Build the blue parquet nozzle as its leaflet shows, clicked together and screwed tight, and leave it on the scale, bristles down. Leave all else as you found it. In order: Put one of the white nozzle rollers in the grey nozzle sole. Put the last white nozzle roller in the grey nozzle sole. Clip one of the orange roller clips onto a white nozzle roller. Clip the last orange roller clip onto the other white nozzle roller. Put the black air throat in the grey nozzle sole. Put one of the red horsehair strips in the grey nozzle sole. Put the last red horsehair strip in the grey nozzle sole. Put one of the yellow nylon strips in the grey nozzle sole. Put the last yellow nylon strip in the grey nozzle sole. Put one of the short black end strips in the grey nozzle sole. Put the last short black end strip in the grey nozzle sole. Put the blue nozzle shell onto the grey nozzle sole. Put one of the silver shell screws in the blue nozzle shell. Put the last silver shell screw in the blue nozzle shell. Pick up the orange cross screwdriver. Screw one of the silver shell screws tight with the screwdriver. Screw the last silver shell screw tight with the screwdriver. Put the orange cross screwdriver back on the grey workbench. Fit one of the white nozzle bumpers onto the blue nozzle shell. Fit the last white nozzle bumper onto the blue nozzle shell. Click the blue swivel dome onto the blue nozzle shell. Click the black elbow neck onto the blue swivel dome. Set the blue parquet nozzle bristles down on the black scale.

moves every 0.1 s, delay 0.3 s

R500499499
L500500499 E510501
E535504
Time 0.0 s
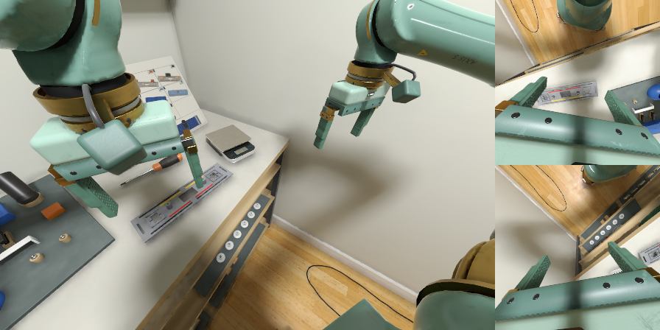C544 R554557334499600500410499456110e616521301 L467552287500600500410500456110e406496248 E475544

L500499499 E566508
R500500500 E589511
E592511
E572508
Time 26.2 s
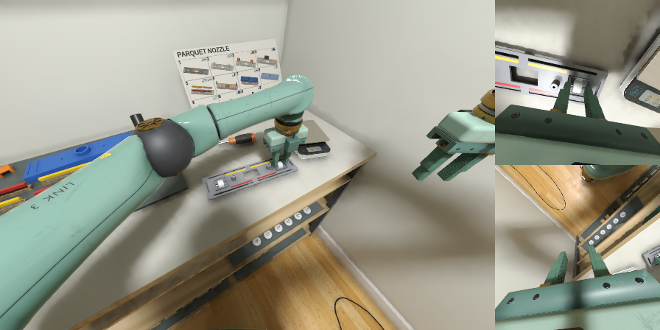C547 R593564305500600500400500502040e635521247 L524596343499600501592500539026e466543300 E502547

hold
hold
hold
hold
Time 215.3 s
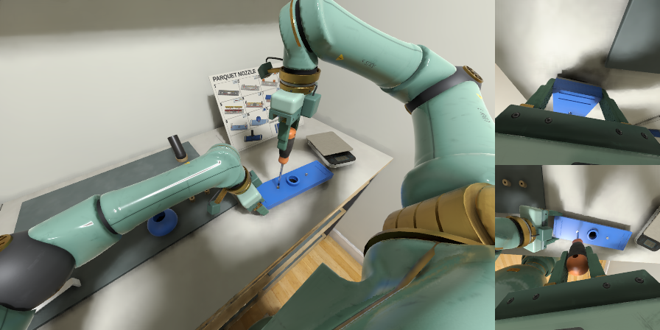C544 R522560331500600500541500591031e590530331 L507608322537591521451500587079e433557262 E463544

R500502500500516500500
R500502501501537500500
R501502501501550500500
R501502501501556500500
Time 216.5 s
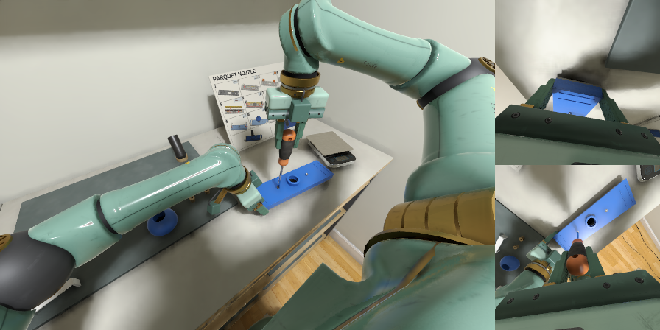C544 R523561331500600499599500488031e593526328 L507608322537590521451500587079e433556262 E463544

R501501499500557499500
R501501499500557499500
R501501498500557500500
R501501498500557500500
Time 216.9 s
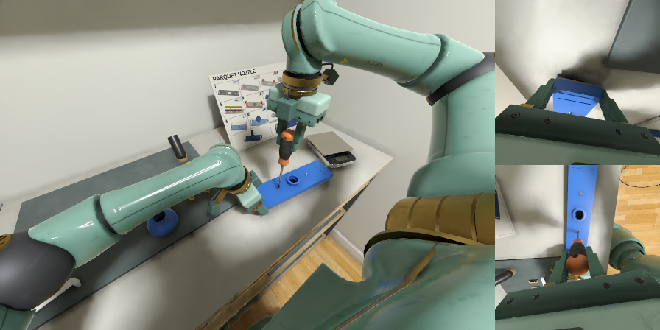C544 R524561331499600500557501418031e595523327 L507608322537591521451500587079e433556262 E463544

R500501498500557500500
R500501498500557500500
R500501498500557500500
R500501498500558500500
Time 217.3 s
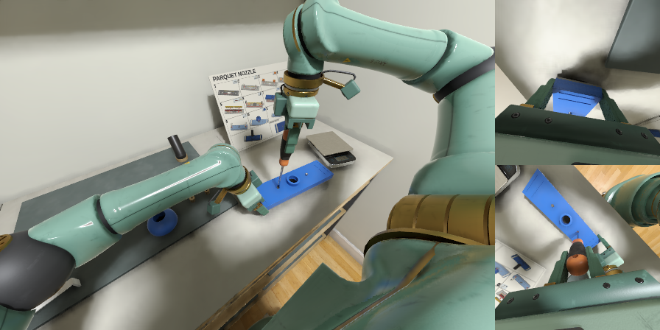C544 R524561331499600500478500402031e595521326 L507608322537591521451500587079e433556262 E463544

R499501499500558500500e500498500
R499501499500557500500
R499501499500555500500e498499501
R499501499500544500500
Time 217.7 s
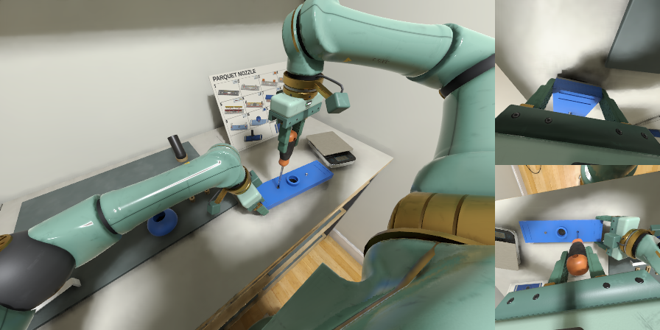C544 R524561330499600501412500452031e595519325 L507608322537591521451500587079e433556262 E463544

R499501500500531500500
R500501500500516500500
hold
R500501499500501500500
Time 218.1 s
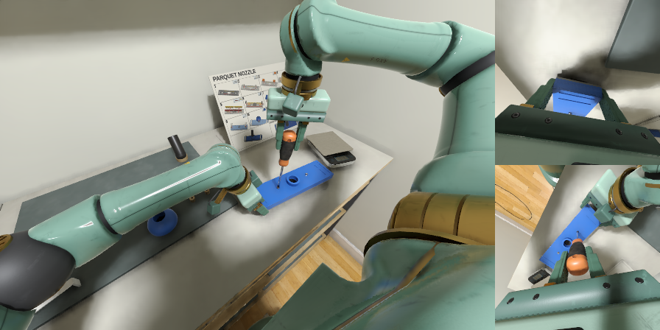C544 R523561330500600501402500520031e595518326 L507608322537591521451500587079e433557262 E463544

hold
hold
R501497500500497501500
R501494500500494501500
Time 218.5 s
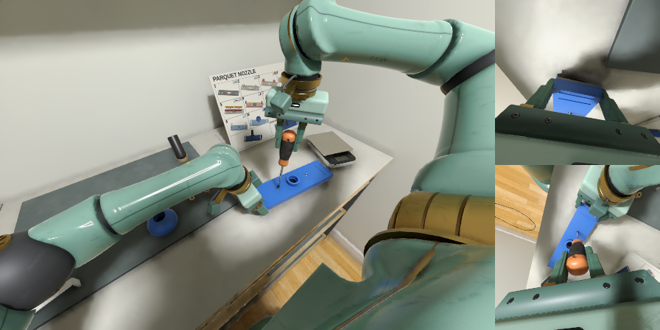C544 R523561330500600501405500530031e594518325 L507608322537591521451500587079e433557262 E463544

R501494500500488500500
R500497499500480499500
R500499499500465499500
R501499500500451500500
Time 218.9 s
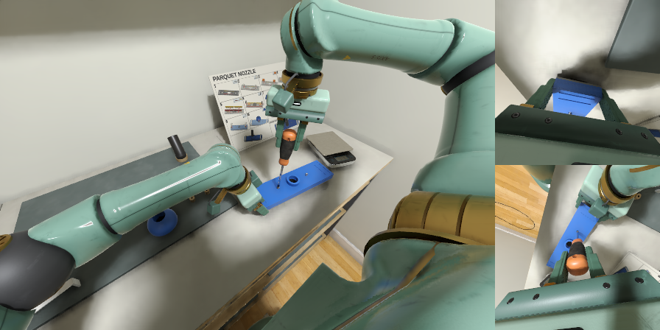C544 R523560330499600501403499524031e595518325 L507608322537590521451500587079e433556262 E463544

R502499500499445500500
R502499500499444500500
R501500500500443500500
R501500501500443500500
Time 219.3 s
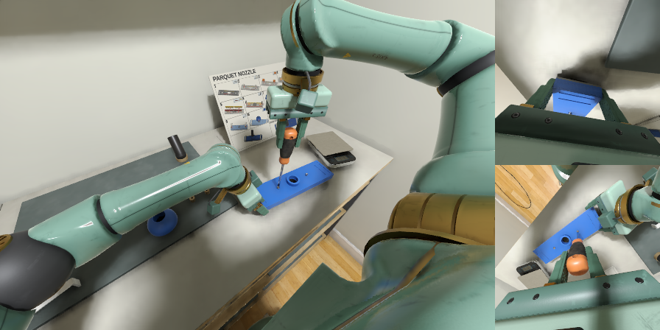C544 R524559330499600501405500468031e595520326 L507608322537591521451500587079e433556262 E463544

R500499501500443500500
R500499501500443500500
R500499501500443500500
R500500501500444500500
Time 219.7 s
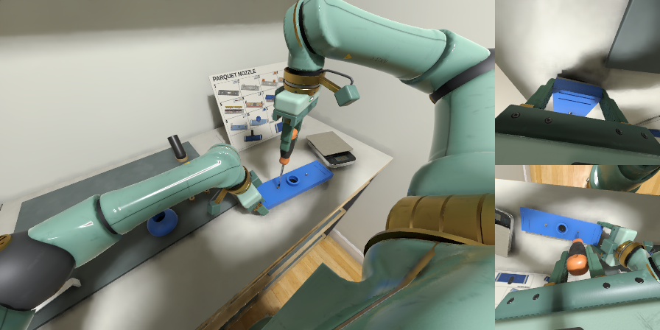C544 R524560330499600500451500413031e595523327 L507608322537591521451500587079e433556262 E463544

R499500501500444500500
R499499500500443500500
R499499500500443500500
R499499500500443500500
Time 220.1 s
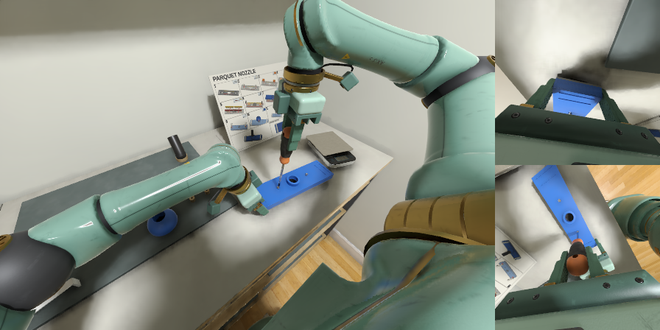C544 R524560331499600500541500409031e593526328 L507608322537591521451500587079e433556262 E463544

R498500500500443500500
R498500499500443500500
R499499499500443500500
R499499499500443500500e497501502
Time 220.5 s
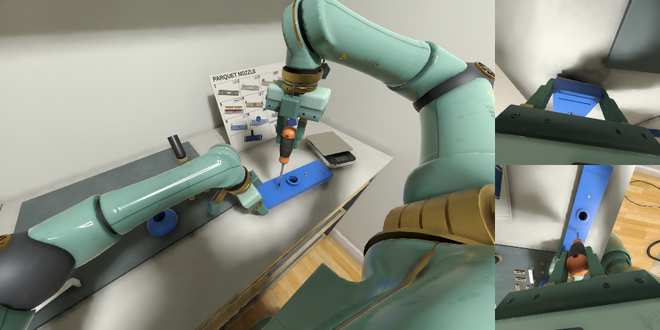C544 R524559331500600499592500460031e592528329 L507608322537590521451500587079e433556262 E463544

R499499499500444500500e500497500
R499499498500444500500
R500500498500443500500e498502501
R500502498500445500500e499501500
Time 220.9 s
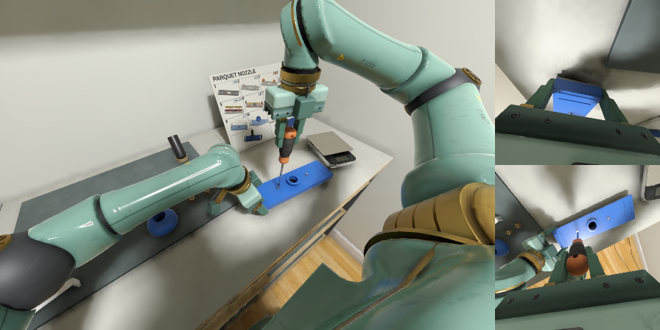C544 R523559331500600500586500551031e591529331 L507608322537590521451500587079e433556262 E463544

R500502498499456500500e502499499
R500503499499471500500
R500503500500494500500
R500502500500516500500
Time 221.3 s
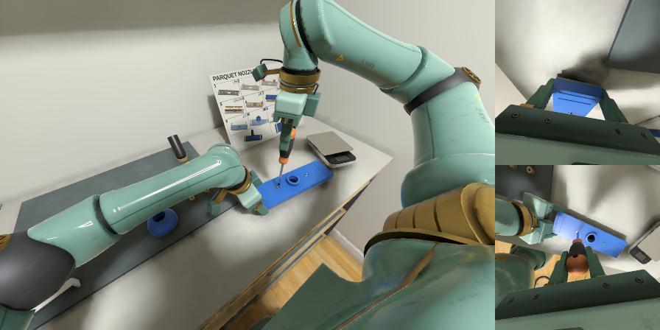C544 R523560331500600500532499595031e590530331 L507608322537591521451500587079e433556262 E463544

R500502501501537500500
R501502501501550500500
R501501501501556500500
R501501501501557500500
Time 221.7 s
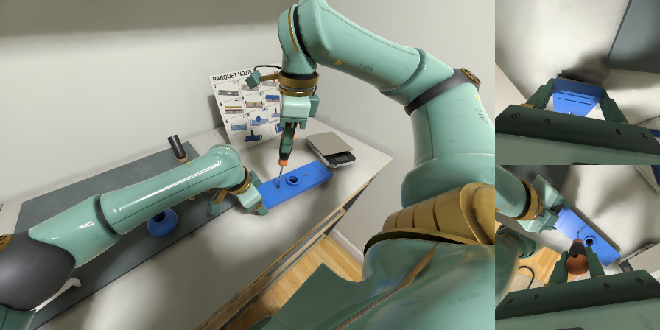C544 R523561331500600500518500598031e591530331 L507609322537591521451500587079e433557262 E463544

R501501501501557500500
R502501501501557500500
R502501500501558500500
R502501500501558500500e504493495
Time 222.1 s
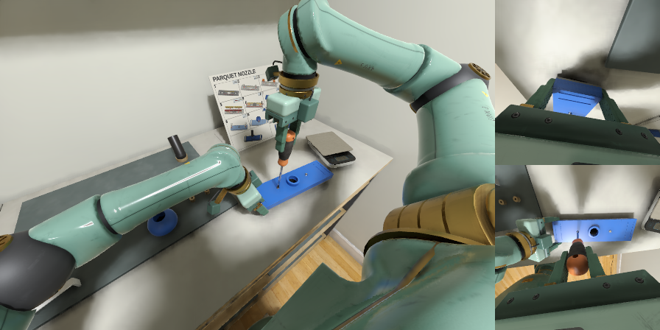C544 R523561331500600499587500549031e592528330 L507609322537591521451500587079e433557262 E463544

R502501500501557499500
R502501500500557499500
R502501499500557500500
R502501499501558500500
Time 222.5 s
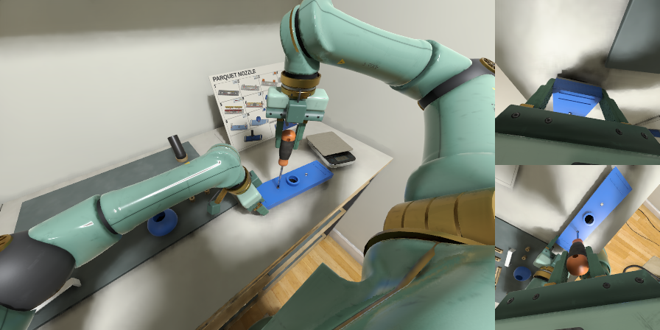C544 R523561331499600500595501468031e594525328 L507608322537591521451500587079e433556262 E463544

R501501499500558499500
R501501499500557499500
R501501498500557499500
R501501498500557500500
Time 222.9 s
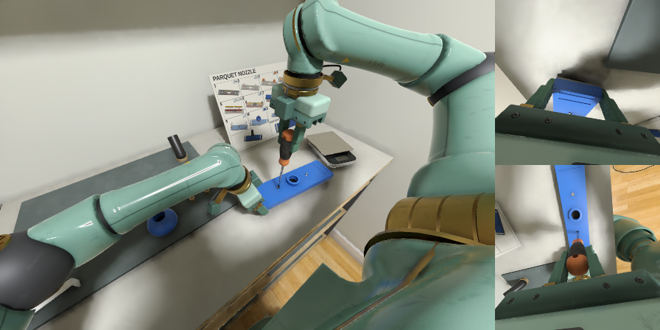C544 R524561331498600500539501408031e595523327 L507608322537591521451500587079e433556262 E463544

R500501498500557500500
R499501498500557499500
R499501498500557500500
R500501498500557500500
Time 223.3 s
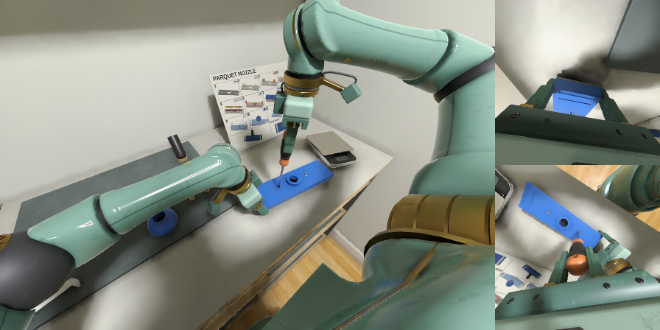C544 R524561330499600500458500409031e596521326 L507608322537591521451500587079e433556262 E463544

R500501499500557500500e499498500
R499501499500554500500
R499501499500544500500
R499501499500531500500e499500501
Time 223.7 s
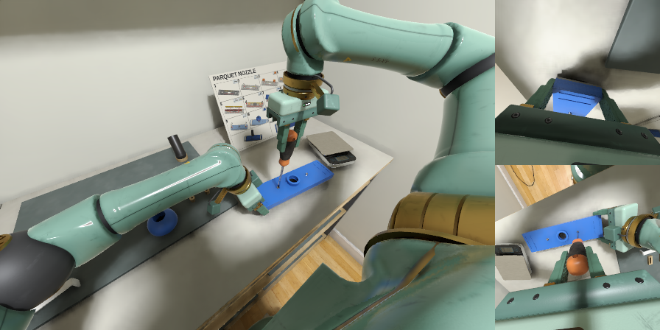C544 R524561330499600501404499471031e595519325 L507608322537591521451500587079e433556262 E463544

R500501500500516500500
R500501500
hold
R500501500500500500500
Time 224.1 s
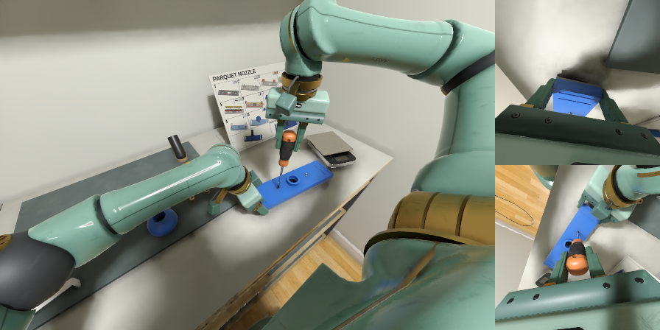C544 R523561330500600501404500528031e595519326 L507609322537591521451500587079e433557262 E463544

hold
R500500499500499500500
R500497499500497500500
R500494500500494500500
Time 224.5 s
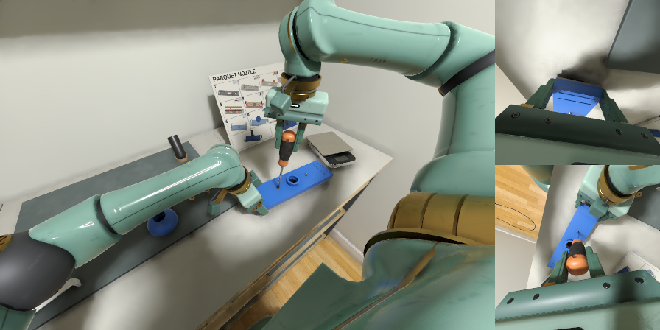C544 R523561330500600501405500530031e595519326 L507609322537591521451500587079e433557262 E463544

R501494500500488500500
R501497499500480500500
R501499499500465500500
R501499500500451500500
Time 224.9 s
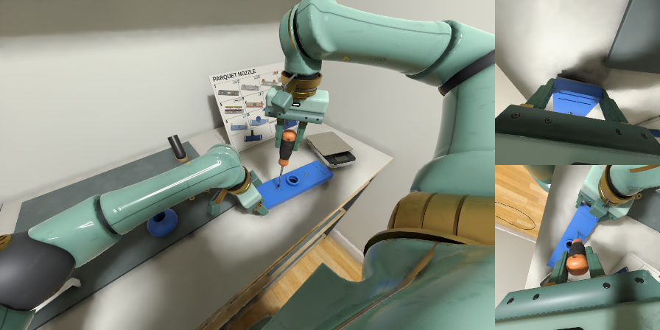C544 R523560330500600501403500524031e595518326 L507609322537591521451500587079e433557262 E463544

R501499500500445500500
R501499501500444499500
R501500501500443499500
R501500501499443500500
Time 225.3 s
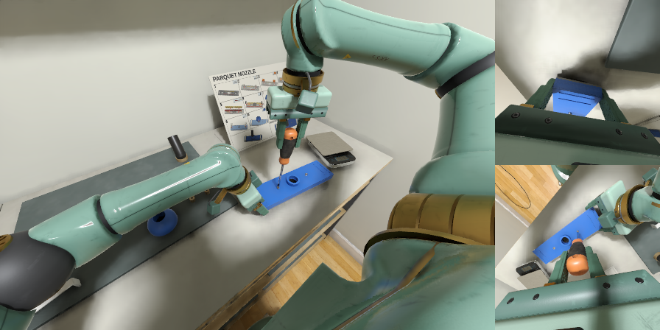C544 R524560330499600501405500468031e595521326 L507609322537590521451500587079e433557262 E463544

R501499501499443500500
R500499500500443500500
R500499500500443500500
R500500501500444500500
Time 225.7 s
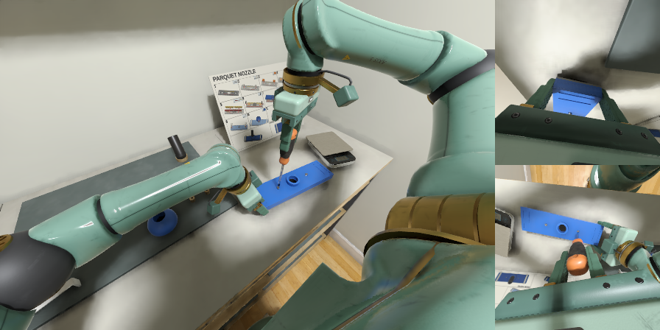C544 R524560331499600500460499408031e594524327 L507609322537591521451500587079e433557262 E463544

R499500501500444500500
R499500500500443500500
R499499500500443500500
R499499500500443500500
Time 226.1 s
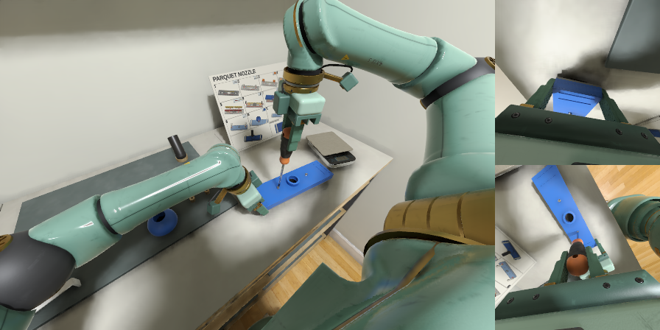C544 R524560331499600500541500409031e593527329 L507609322537591521451500587079e433557262 E463544

R498499500500443500500
R498499500500443500500
R499499499500443500500e497501502
R499500499500443500500
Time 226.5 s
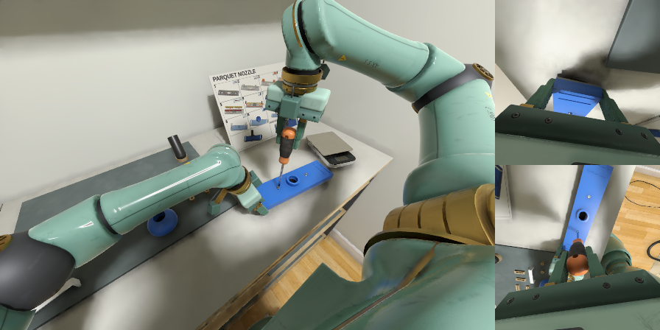C544 R523560331500600499595500470031e592529330 L507609322537591521451500587079e433557262 E463544

R499499499500443500500e500501501
R499500498500444500500
R499500498500444500500e499501501
R500501498499445500500
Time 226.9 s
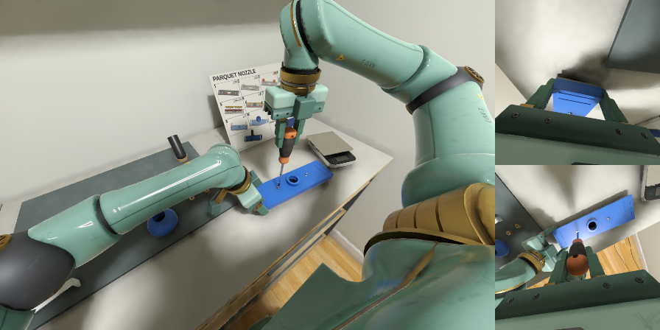C544 R523560331500600500586500551031e591530331 L507608322537590521451500587079e433556262 E463544

R500501498499456500500e502498499
R500503498500471500500
R500503499500494500500
R500503500500516500500
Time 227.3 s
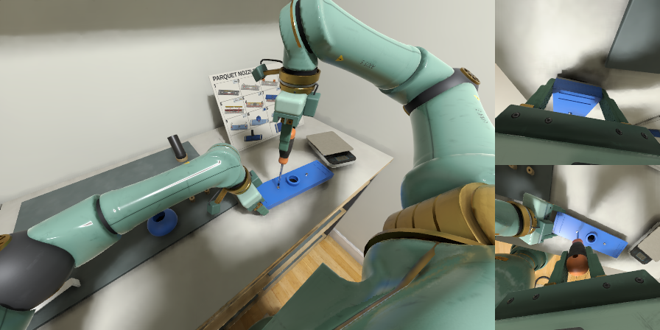C544 R523560330500600500523500597031e590530331 L507608322537591521451500587079e433556262 E463544

R501502501500537500500
R501502501501550500500
R501502501501556500500
R501502501501557500500
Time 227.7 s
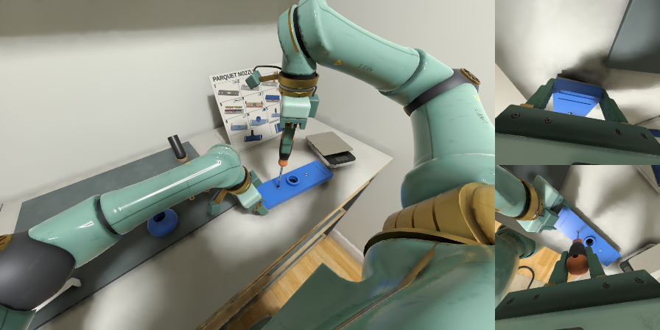C544 R523561331500600500525500597031e591530331 L507608322537590521451500587079e433557262 E463544

R501502501501558500500
R502502501501558500500
R502501501501558500500
R502501501501557500500
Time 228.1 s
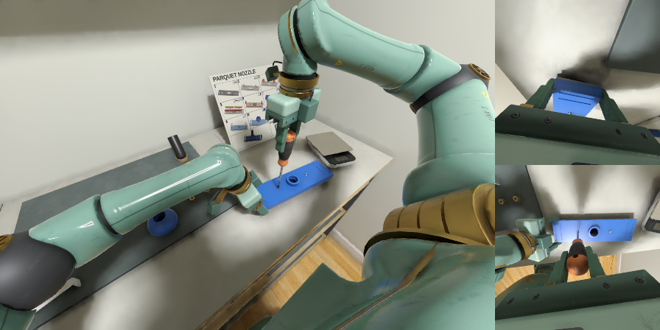C544 R523561331500600499581500558031e592529330 L507609322537591521451500587079e433557262 E463544

R502501500501557499500e503492496
R502501500501558499500
R502501500500558500500
R502501499500557500500
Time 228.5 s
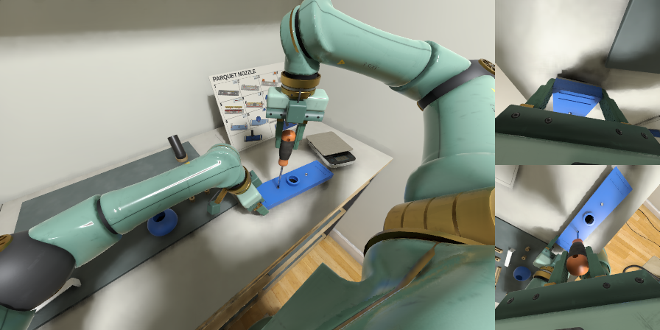C544 R523561331499600499595501468031e594526328 L507608322537591521451500587079e433557262 E463544

R501501499500557499500
R501501498500558499500
R501501498500558499500
R501501498500557500500
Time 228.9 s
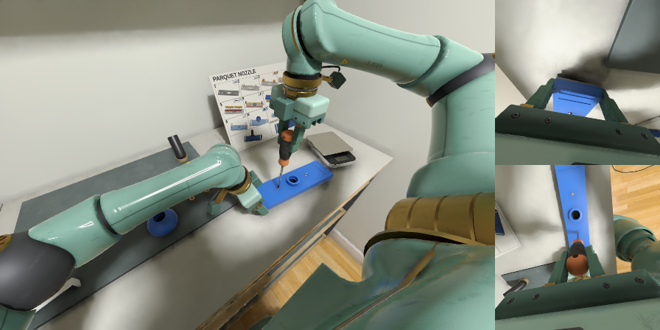C544 R524561331499600500540500408031e595524327 L507608322537591521451500587079e433557262 E463544

R500501498500557500500
R500501498500557499500
R499501499500557499500
R499501499500557500500
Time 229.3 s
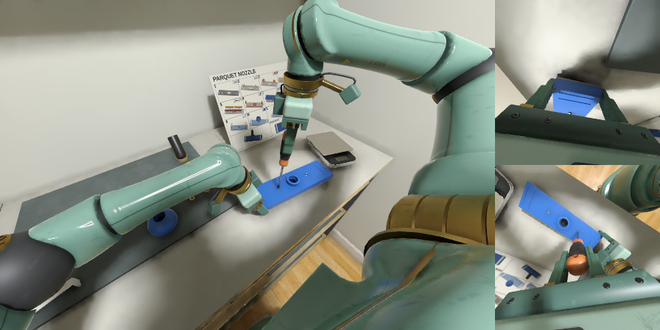C544 R524561330499600500458500409031e595522326 L507608322537591521451500587079e433557262 E463544

R499501499500557500500
R499501499500555500500e499498500
R499501499500545500500
R500501499500531500500
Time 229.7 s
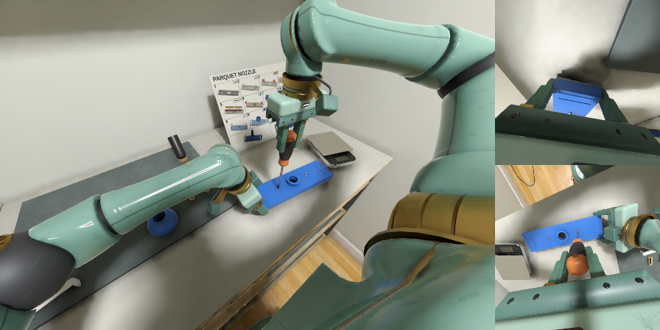C544 R524562330499600500404500470031e595519325 L507608322537591521451500587079e433557262 E463544

R500501499500516500500
hold
R500501500500501500500
hold
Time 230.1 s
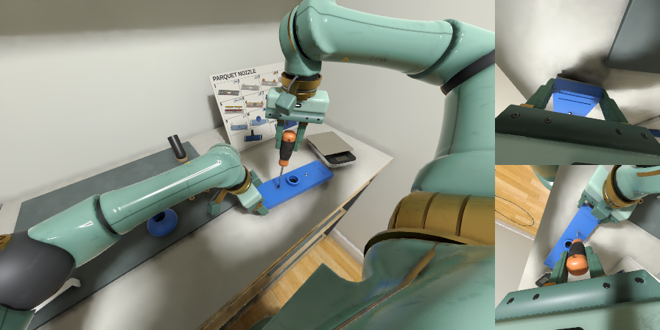C544 R523561330500600501404500527031e595518325 L507608322537591521451500587079e433556262 E463544

hold
R500497499500497500500
R501494499500494500500
R501494499500488500500
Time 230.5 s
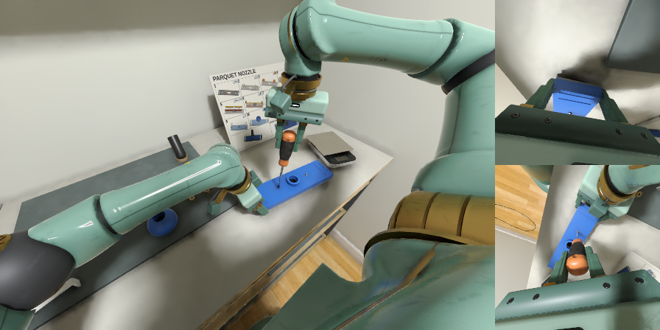C544 R523561330500600500405500530031e595518325 L507608322537591521451500587079e433556262 E463544

R501497500500480500500
R500499500500465500500
R501499500500451500500
R502499500500445500500
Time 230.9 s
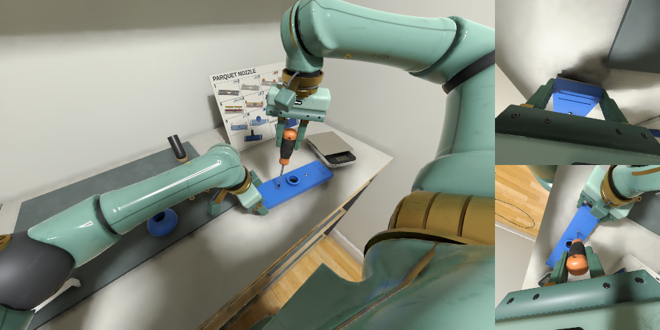C544 R524560330500600501402500517031e595518325 L507608322537591521451500587079e433556262 E463544

R501499500500444500500
R501499501500443499500
R501500501500443499500
R500500501500443500500
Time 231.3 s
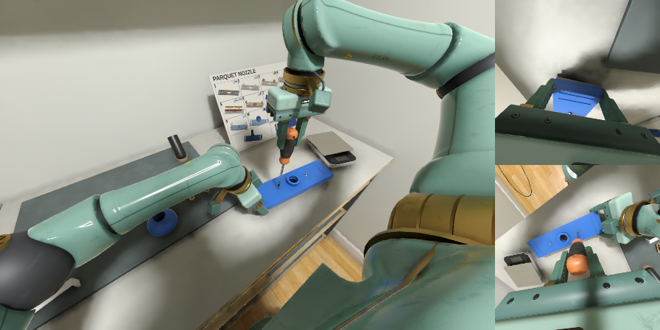C544 R524560330499600501414500449031e595521326 L507608322537591521451500587079e433556262 E463544

R500499501500443500500
R500499501500443500500
R500500501500444499500
R499500500500444499500
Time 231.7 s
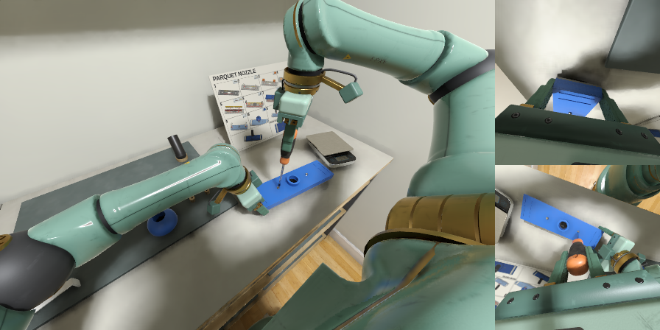C544 R524560331499600500480500402031e594524327 L507608322537591521451500587079e433556262 E463544

R499499500500443500500
R499499500500443500500e497503502
R499499500499443500500
R498499500500443500500
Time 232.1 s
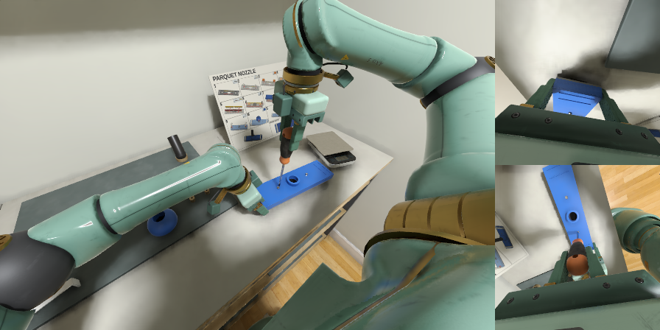C544 R524560331500600500550500414031e593526328 L507608322537590521451500587079e433556262 E463544

R499500500500443500500
R499500499500443500500
R499499499500443500500
R499499498500443500500e499500501
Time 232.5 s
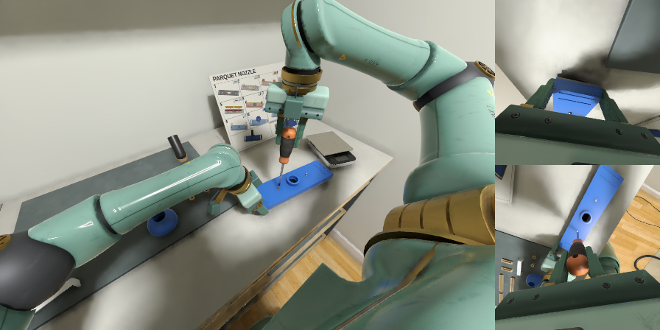C544 R523560331500600500600500490031e592529330 L507608322537591521451500587079e433556262 E463544

R499500498500444500500
R499500498500444500500e498500501
R500501498499445500500e499500500
R500502499499455500500
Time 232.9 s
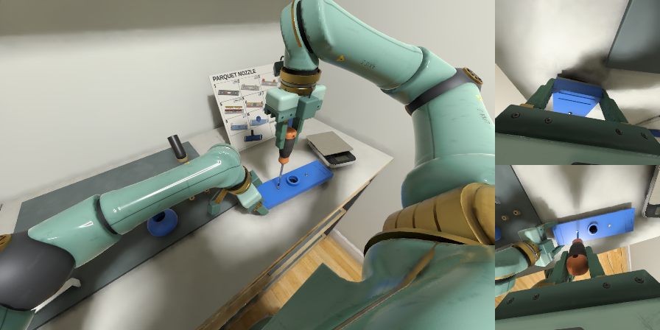C544 R523560331500600500574500568031e591530331 L507608322537591521451500587079e433556262 E463544

R500503499500471500500
R500503499500494500500
R500502500500516500500
R500502501501537500500
